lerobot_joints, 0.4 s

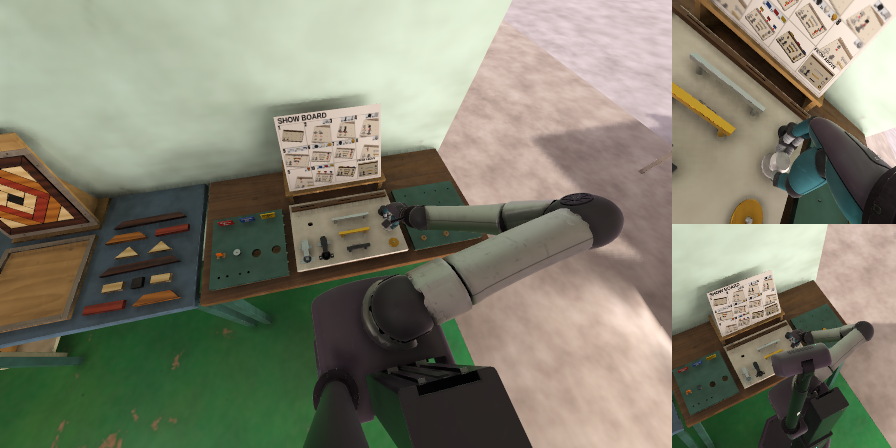R joints 79 74 44 117 21 -19 -93, 433 -171 932, 0 2 -100, 100 7 0, 25, tips 14 23 124, 24 63 125, 6 64 125, -10 42 56, -22 42 51. Torso joints 883. Base. Head -12 60. Camera 5 138 1752, 49 -10 -87, -20 -98 0
{"j1.pos": 79.2, "j2.pos": 74.0, "j3.pos": 44.5, "j4.pos": 117.3, "j5.pos": 21.2, "j6.pos": -18.7, "j7.pos": -93.3, "grip.pos": 26, "thumb_x.pos": 13.7, "thumb_y.pos": 23.4, "thumb_z.pos": 124.1, "index_x.pos": 23.9, "index_y.pos": 62.6, "index_z.pos": 125.2, "middle_x.pos": 6.5, "middle_y.pos": 64.3, "middle_z.pos": 124.9, "ring_x.pos": -9.7, "ring_y.pos": 42.5, "ring_z.pos": 55.8, "little_x.pos": -21.9, "little_y.pos": 41.6, "little_z.pos": 51.3, "t1.pos": 883.5, "forward.pos": 0.0, "left.pos": 0.0, "turn_left.pos": 0.0, "pan.pos": -11.5, "tilt.pos": 60.1}

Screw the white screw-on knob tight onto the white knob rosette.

{"j1.pos": 73.8, "j2.pos": 90.2, "j3.pos": 57.7, "j4.pos": 121.3, "j5.pos": 34.9, "j6.pos": -77.3, "j7.pos": -60.4, "grip.pos": 10, "thumb_x.pos": 15.5, "thumb_y.pos": 37.3, "thumb_z.pos": 121.3, "index_x.pos": 22.5, "index_y.pos": 56.0, "index_z.pos": 123.2, "middle_x.pos": 6.4, "middle_y.pos": 61.0, "middle_z.pos": 123.9, "ring_x.pos": -9.8, "ring_y.pos": 42.7, "ring_z.pos": 55.5, "little_x.pos": -21.5, "little_y.pos": 41.6, "little_z.pos": 51.4, "t1.pos": 883.8, "forward.pos": 0.1, "left.pos": 0.0, "turn_left.pos": 0.0, "pan.pos": -11.5, "tilt.pos": 60.1}
